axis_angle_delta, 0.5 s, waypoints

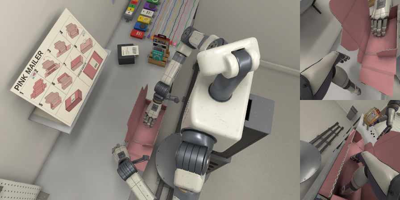R 290 -75 774, 8 2 -100, 7 100 2, 96, tips 15 -12 122, 21 106 124, 3 108 125, -13 107 122, -28 105 102. L 356 218 864, -1 0 -100, -71 71 0, 96, tips 15 12 123, 21 -105 125, 4 -107 125, -13 -107 122, -28 -104 102. Base. Camera 164 412 2122, 13 -40 -91, -94 -33 1

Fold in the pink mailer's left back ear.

right position: -0.1 -0.2 -0.9; rotation: -0.78 0.61 -0.14 1.3; thumb: 0.5 0.3 0.1; index: 0.0 0.0 0.0; middle: 0.0 -0.2 0.1; little: 0.0 0.0 0.0
left position: 0.3 -2.5 -7.3; rotation: 0.82 0.56 0.11 0.3; thumb: 0.0 -0.1 0.0; index: 0.0 -0.1 -0.1; middle: 0.0 0.0 0.1; ring: -0.1 -0.1 0.0; little: 0.0 0.0 0.0
base: 0.0 0.1 0.0
